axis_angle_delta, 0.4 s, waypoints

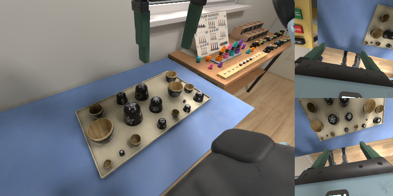R 421 -203 308, 0 0 -100, 0 -100 0, 96. L 445 222 325, 0 0 -100, 0 -100 0, 110. Base. Head -34 45. Camera 255 -45 397, 59 -39 -71, -56 -83 0

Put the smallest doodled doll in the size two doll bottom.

right position: 1.1 -5.5 -4.0; rotation: -0.67 0.74 0.04 0.2; gripper: 3.4
left position: 0.0 0.0 0.0
